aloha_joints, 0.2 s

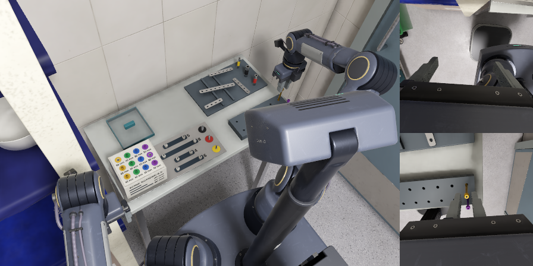R joints 50 22 27 91 -32 64 -13, 416 -458 965, 0 0 -100, 2 -100 0, 20. L joints -34 -36 -17 120 -29 101 16, 190 311 1124, 0 0 -100, 0 -100 0, 110. Torso joints 516. Base. Camera -126 276 1944, 45 -31 -84, -52 -85 4
[-0.585, -0.621, -0.290, 2.086, -0.505, 1.764, 0.286, 1.00, 0.868, 0.385, 0.477, 1.593, -0.557, 1.111, -0.224, 0.18, 0.516, 0.000, 0.000, 0.000]

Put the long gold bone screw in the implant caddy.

[-0.585, -0.621, -0.290, 2.086, -0.505, 1.764, 0.286, 1.00, 0.869, 0.389, 0.474, 1.598, -0.560, 1.102, -0.221, 0.18, 0.516, 0.000, 0.000, 0.000]
